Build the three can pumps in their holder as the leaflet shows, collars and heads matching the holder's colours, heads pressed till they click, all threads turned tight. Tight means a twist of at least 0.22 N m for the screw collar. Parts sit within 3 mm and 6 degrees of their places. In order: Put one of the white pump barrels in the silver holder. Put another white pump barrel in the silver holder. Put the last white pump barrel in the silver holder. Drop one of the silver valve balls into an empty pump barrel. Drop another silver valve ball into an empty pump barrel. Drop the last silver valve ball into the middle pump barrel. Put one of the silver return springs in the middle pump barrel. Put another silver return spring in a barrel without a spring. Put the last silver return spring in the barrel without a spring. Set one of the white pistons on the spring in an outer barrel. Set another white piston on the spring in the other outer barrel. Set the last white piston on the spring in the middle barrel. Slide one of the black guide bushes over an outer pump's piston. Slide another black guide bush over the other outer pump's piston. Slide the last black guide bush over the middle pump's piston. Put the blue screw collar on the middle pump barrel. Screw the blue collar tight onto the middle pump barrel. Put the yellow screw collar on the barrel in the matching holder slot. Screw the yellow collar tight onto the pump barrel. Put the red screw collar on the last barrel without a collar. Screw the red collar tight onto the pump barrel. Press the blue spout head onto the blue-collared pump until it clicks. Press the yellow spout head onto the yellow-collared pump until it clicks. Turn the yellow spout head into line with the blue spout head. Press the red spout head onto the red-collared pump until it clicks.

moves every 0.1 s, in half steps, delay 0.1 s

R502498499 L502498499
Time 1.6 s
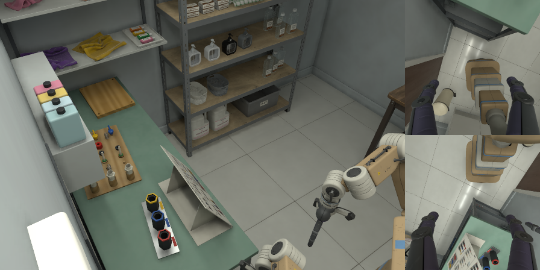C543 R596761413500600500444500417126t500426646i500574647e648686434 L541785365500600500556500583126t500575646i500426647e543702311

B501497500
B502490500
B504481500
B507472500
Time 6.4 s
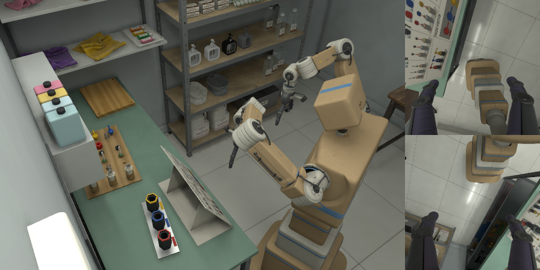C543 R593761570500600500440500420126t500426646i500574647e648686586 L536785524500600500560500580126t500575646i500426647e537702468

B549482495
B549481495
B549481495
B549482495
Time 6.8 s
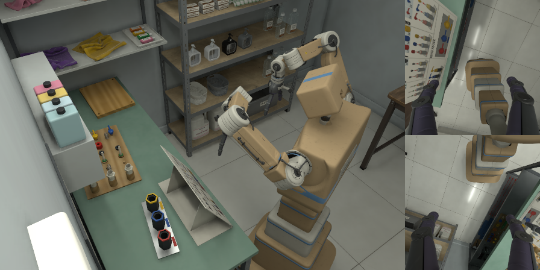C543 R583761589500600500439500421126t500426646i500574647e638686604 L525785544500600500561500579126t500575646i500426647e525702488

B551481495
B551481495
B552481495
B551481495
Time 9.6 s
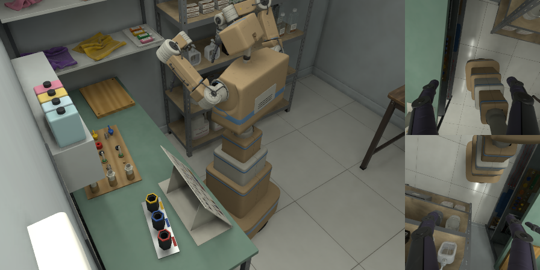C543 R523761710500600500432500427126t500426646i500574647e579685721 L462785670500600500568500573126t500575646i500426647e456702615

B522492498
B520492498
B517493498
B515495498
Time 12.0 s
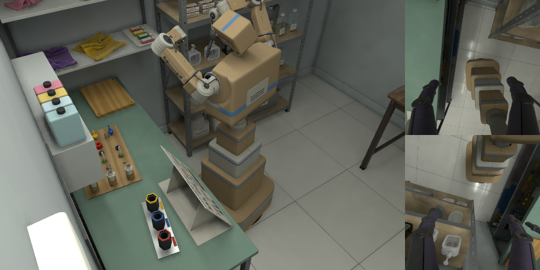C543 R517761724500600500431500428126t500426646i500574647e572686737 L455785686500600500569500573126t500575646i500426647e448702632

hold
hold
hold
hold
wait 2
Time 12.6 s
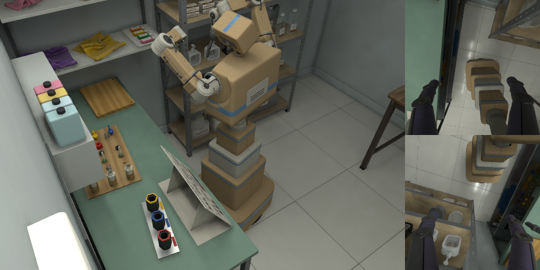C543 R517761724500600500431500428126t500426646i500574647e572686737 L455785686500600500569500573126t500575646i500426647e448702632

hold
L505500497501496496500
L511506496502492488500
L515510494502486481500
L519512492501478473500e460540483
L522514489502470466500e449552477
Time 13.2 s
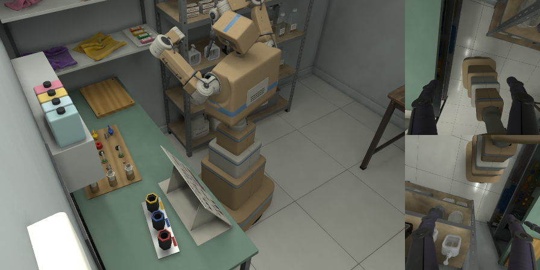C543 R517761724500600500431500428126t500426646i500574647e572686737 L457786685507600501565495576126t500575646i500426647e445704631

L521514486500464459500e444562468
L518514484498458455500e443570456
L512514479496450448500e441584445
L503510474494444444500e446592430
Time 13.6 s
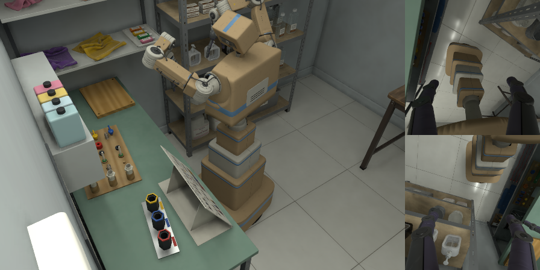C543 R517761724500600500431500428126t500426646i500574647e572686737 L462789683534594506539480590126t500575646i500426647e434716624

L491508467490440443500e453596418
L477510458484434441500e464598407
L461512446479428440500e475598390
L447516432475424442500e492588376
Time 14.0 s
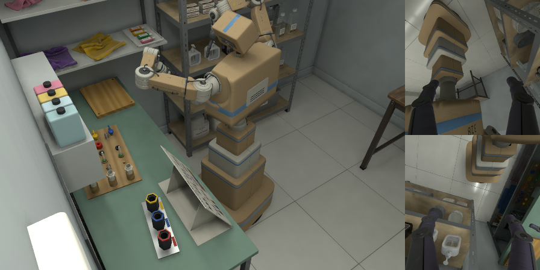C543 R517761724500600500431500428126t500426646i500574647e572686737 L461791677563574522488481598126t500575646i500426647e424736606

L435518415470422442500e510570367
L426522397466420444500e528554360
L425520383462422449500e544532366
L426516369458422453500e554502369
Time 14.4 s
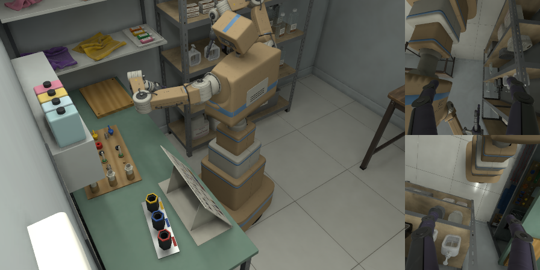C543 R517761724500600500431500427126t500426646i500574647e572686737 L447795661570553548436517575126t500575646i500426647e426751577

L430508354455424461500e565476378
L432500345456432475500e568450396
L433492341458442495500e568430416
L435480342458450507500e565412439
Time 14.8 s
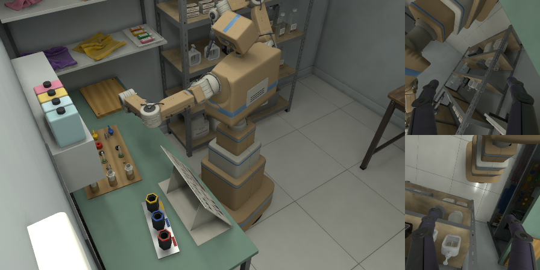C543 R517761724500600500431500428126t500426646i500574647e572685737 L431797631553554566418553522126t500575646i500426647e439747551

L442462348455458515500e559392465
L450442362451466520500e550384489
L456428385451474520500e541382513
L464420414452482521500e531386535
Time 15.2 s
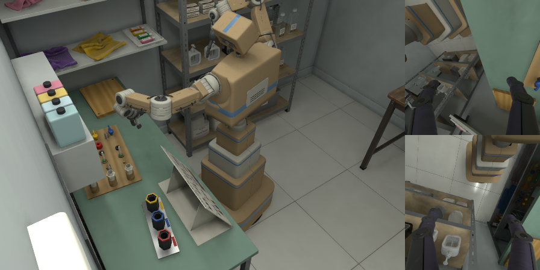C543 R517761724500600500431500428126t500426646i500574647e572686737 L418793602529574561414548482126t500575646i500426647e453725541

L469418439455488520500e524392550
L471416459457494519500e518400563
L475420480461498517500e510414570
L483432499466502514500e506434569
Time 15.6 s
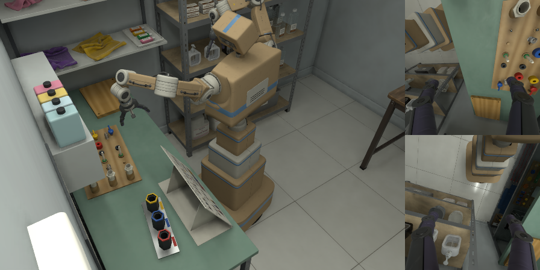C543 R517761724500600500431500428126t500426646i500574647e572686737 L409775584509594532412522458126t500575646i500426647e459702551

L485442509469504513500e504444568
L487454516476504511500e502458561
L491464518481504508500
L496474515485504506500
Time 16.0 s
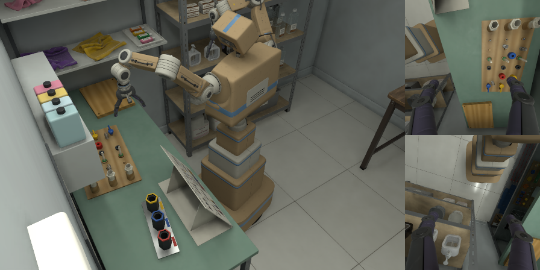C543 R517761724500600500431500428126t500426646i500574647e572686737 L404763585500600510410504457126t500575646i500426647e460690564

L500482510491504505500
L503490505496502502500
hold
L503496500
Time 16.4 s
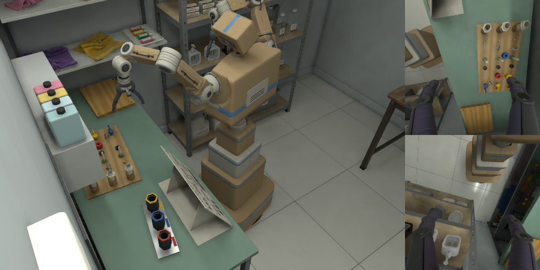C543 R517761724500600500431500428126t500426646i500574647e572686737 L403760587497600502409499459126t500575646i500426647e461687570

hold
hold
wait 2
L507494501
hold
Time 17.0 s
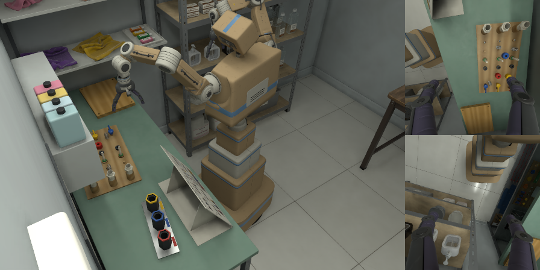C543 R517761724500600500431500428126t500426646i500574647e572686737 L403759587498600502409499459126t500575646i500426647e460687570

hold
hold
B502501500
B509507500
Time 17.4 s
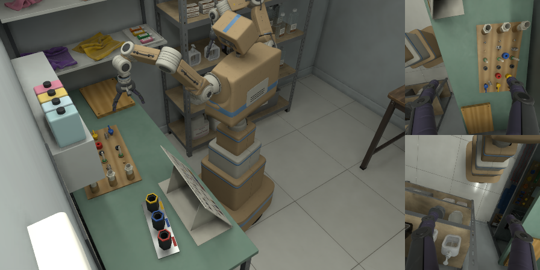C543 R517761724500600500431500428126t500426646i500574647e572686737 L404759587498600502409499459126t500575646i500426647e461687570

B519516500
B527523501
B530525501
B526521500
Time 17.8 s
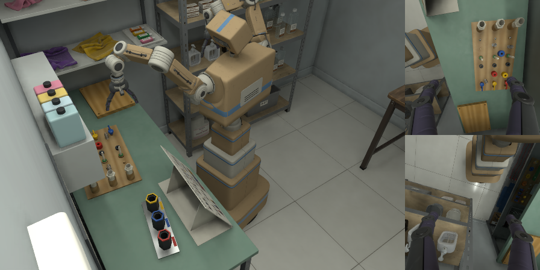C543 R506761725500600500431500427126t500426646i500574647e563686737 L393759588498600502409499458126t500575646i500426647e452687571

B517514500
hold
hold
hold
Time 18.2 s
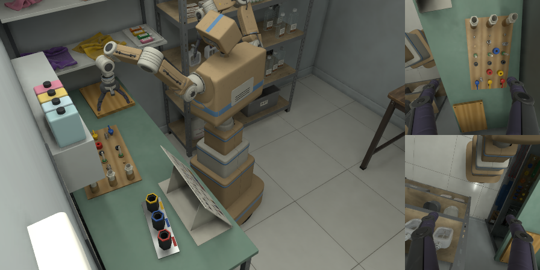C543 R498761725500600500431500427126t500426646i500574647e554686738 L385759588498600502409499458126t500575646i500426647e443686571

hold
hold
hold
hold
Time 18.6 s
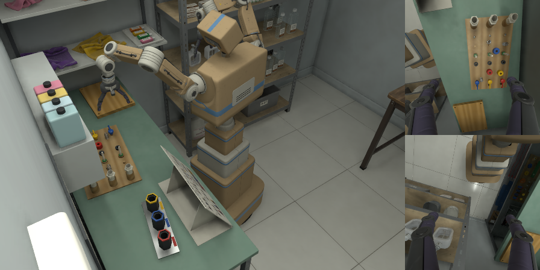C543 R498761725500600500431500427126t500426646i500574647e553686738 L385759588498600502409499458126t500575646i500426647e442687571

hold
hold
hold
hold
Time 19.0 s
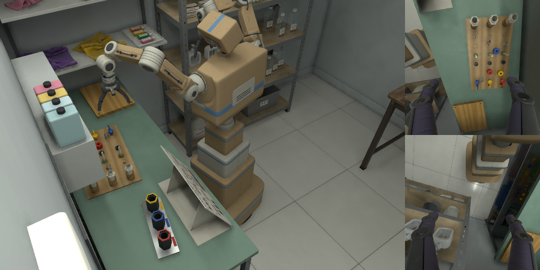C543 R498761725500600500431500427126t500426646i500574647e554686738 L385759588498600502409499458126t500575646i500426647e442686571

R503504500e491514508 L503504500e497508503
R504518501e485536519 L504516501e497520503
R504532501e481558523 L504530501e497534503
R503544500e477568525 L503542500e496544502
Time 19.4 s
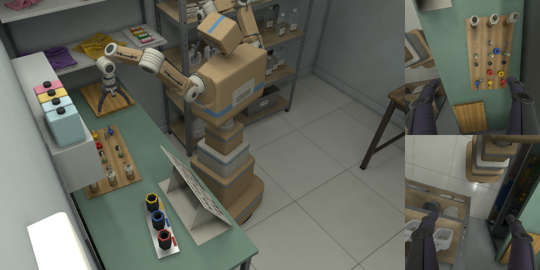C543 R498764725500600500431500427126t500426646i500574647e552689740 L385762588498600502409499459126t500575646i500426647e442688571

R503554500e477570525 L503554500e493550497
R503550500e485560516 L503550500e494548498
R503546500e491550508 L503544500e494546501
R504540498e494544501 L506536499e498542506
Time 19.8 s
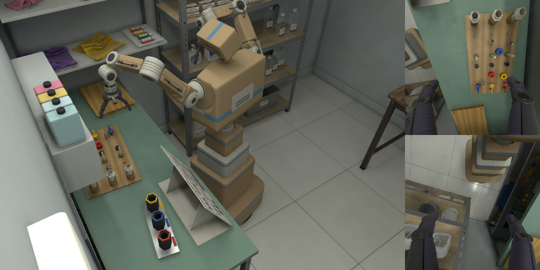C543 R498774725500600500431500427126t500426646i500574647e549703745 L385773588498600502409499458126t500575646i500426647e442698570

R503540500e496544502 L504538501e496542505
R504542501e496544502 L504540501e495544503
R504542501e496544502 L503542500e495544503
R503540500e496544502 L503540500e496544505
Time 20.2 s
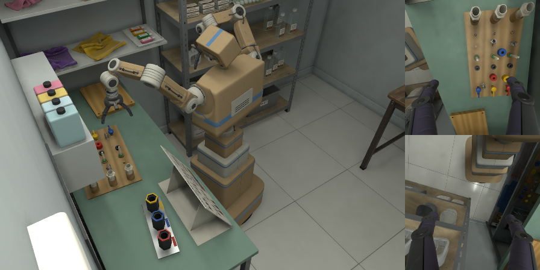C543 R498784725500600500431500427126t500426646i500574647e548712746 L385782588498600502409499458126t500575646i500426647e442707570

R503538500e496542502 L503536500e496542505
R504534498e497538500 L506530499e498540506
R504522498e499530494 L506520499e500532510
hold
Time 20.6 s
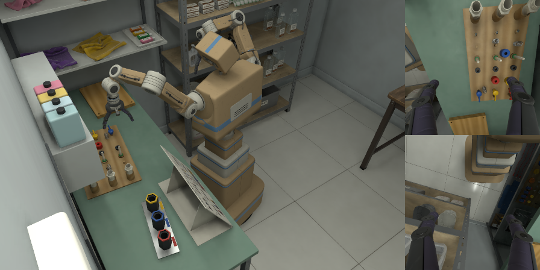C543 R498792725500600500431500427126t500426646i500574647e548721746 L385790588498600502409499458126t500575646i500426647e442716570

hold
hold
hold
hold
L501498496t500492500i500508500
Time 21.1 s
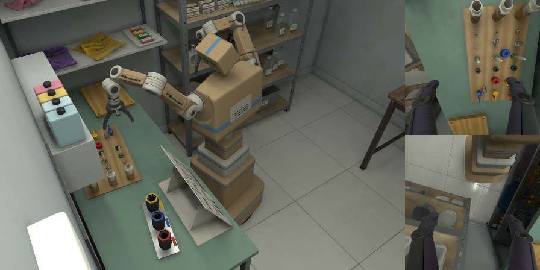C543 R498792725500600500431500427126t500426646i500574647e549722746 L385790588498600502409499458126t500575646i500426647e442718571

L500504484497506500500t500488500i500512500
L498512465493512499500t500489500i500511500
L495522439484520500500t500492500i500511500
L492530421479526501500t500494500i500511500
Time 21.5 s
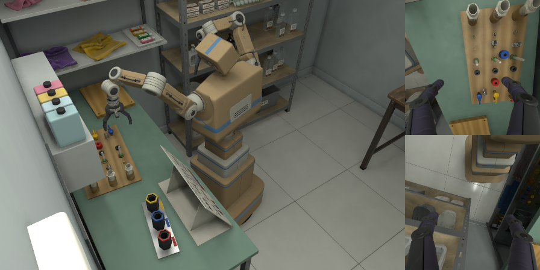C543 R498792725500600500431500427126t500426646i500574647e549722746 L385792584498600500407498462109t500563646i500437647e442718571

L490534410476530501500t500495500i500511500
L490536407474530500500t500494500i500511500
L490538407473532499500t500493500i500511500
L490538407471532497500t500492500i500511500
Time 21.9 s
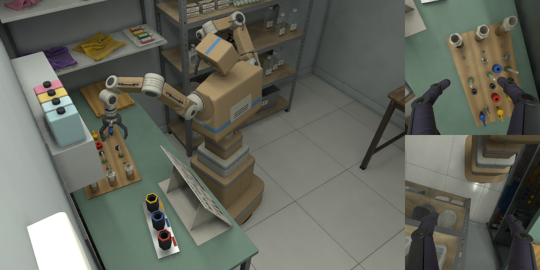C543 R498792725500600500431500427126t500426646i500574647e549722746 L382798569497599487402494480091t500556646i500449647e440719570

L489536406473530496500t500492500i500511500
L490534410475528496500t500492500i500512500
L493534417475526496500t500492500i500511500
L493532432480522496500t500493500i500505500
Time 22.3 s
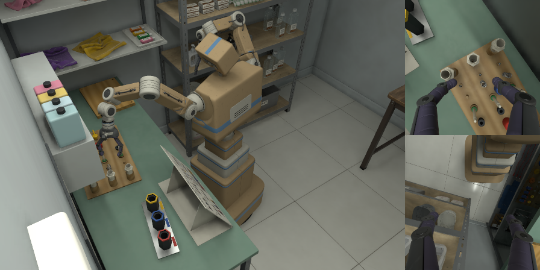C543 R498792725500600500431500427126t500426646i500574647e549722746 L379807547496595469400497505064t500545646i500464647e436722569

L496528461487514497500t500489500i500504500
L501520483t500499499i500503499
L504510495t500490498i500518495
Lt500495500i500501500
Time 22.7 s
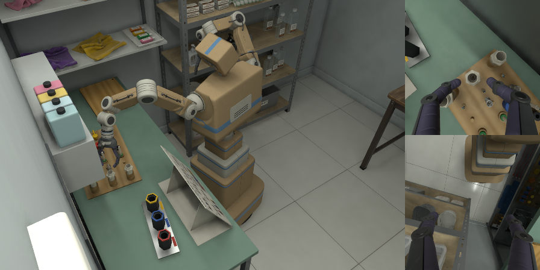C543 R498792725500600500431500427126t500426646i500574647e549722746 L378814537494592460401501516048t500535646i500471647e433726568

L503496500499500502500i500496501
Lt500499501
hold
hold
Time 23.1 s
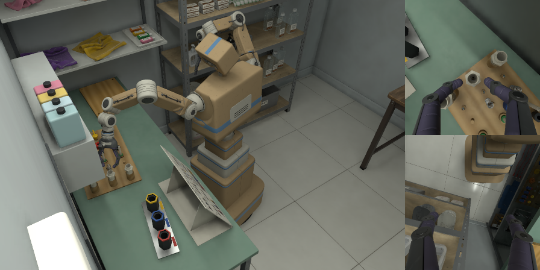C543 R498792725500600500431500427126t500426646i500574647e549722746 L378814537494591460401500516041t500530646i500473646e433726568

L503500500
L501510498
L501524496
L501540493
L501546493t500494500i500505500
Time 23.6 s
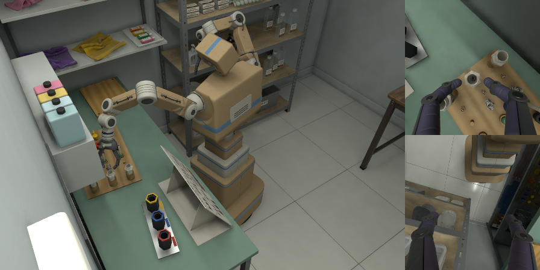C543 R498792725500600500431500427126t500426646i500574647e549722746 L378817536494591460401500516041t500530646i500471647e432727567

L503534497
L503520500t500494500i500505500
Lt500494500i500505500
Lt500494500i500505500
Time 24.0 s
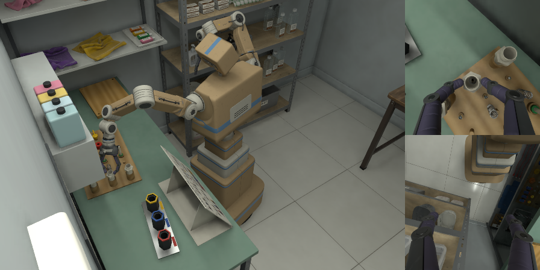C543 R498792725500600500431500427126t500426646i500574647e549722746 L377825535494591460401500516031t500524646i500476647e429731565

Lt500497500i500501500
Lt500495498i500508498
Lt500489495i500517494
Lt500484493i500525490
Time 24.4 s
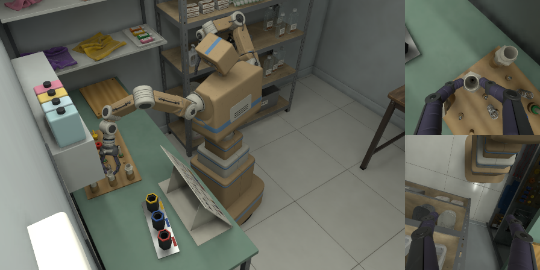C543 R498792725500600500431500427126t500426646i500574647e549722746 L377825535494591460401500516026t500520647i500477647e429731565

L503492500
L503478500t500484494i500525490
L503460500
L504438501
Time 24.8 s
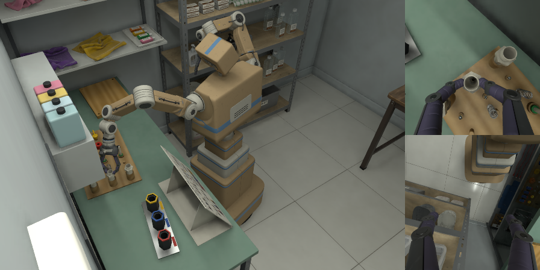C543 R498792725500600500431500427126t500426646i500574647e549722746 L377824535494591460401500516023t500519645i500478646e430731565

L508428496502498501500
L519438482502494501500
L536456465503486500500
L557472446504478501500
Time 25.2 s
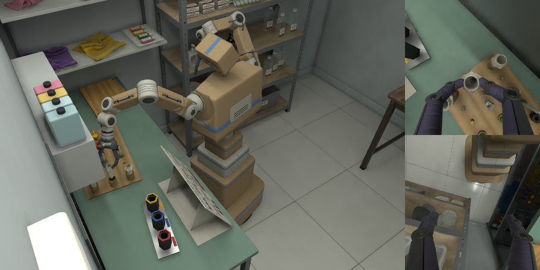C543 R498792725500600500431500427126t500426646i500574647e549722746 L379811534494591460401499514023t500518645i500478646e435725567

L571476431504470501500
L580478423503468500500
L580478423503468500500
L579478425503466500500
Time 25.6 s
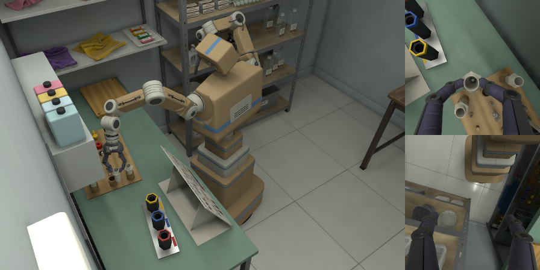C543 R498792725500600500431500427126t500426646i500574647e549722746 L392807521501593462400499495023t500518645i500478646e443723561

L579478425501466498500
L579480425501468498500
L580480423500468497500
L579478425498466499500
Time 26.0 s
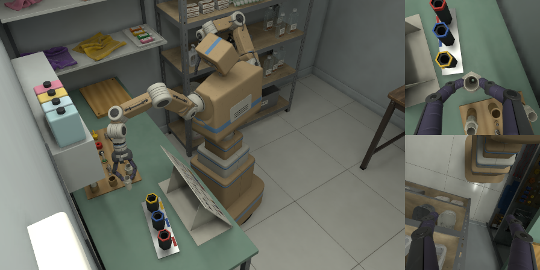C543 R498792725500600500431500427126t500426646i500574647e549722746 L406803507508593465403499474023t500518645i500478646e449723557

L577478424498466499500
L577480424497468497500
L579480425495468496500
L579480425495468496500
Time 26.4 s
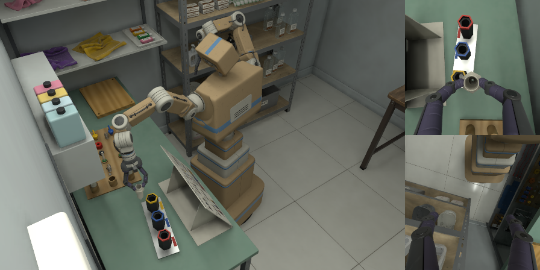C543 R498792725500600500431500427126t500426646i500574647e549722746 L425799489518593469414500449023t500518645i500478646e449727553

L573484428495470496500
L561500441494476498500
L545516457494482498500
L526524477497490497500
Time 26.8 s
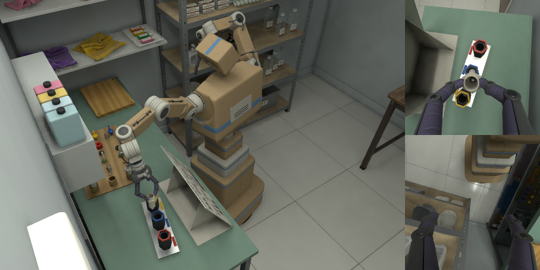C543 R498792725500600500431500427126t500426646i500574647e549722746 L438797476526592472425501434023t500518645i500478646e446735547

L509520492498496499500
L504510498
hold
hold
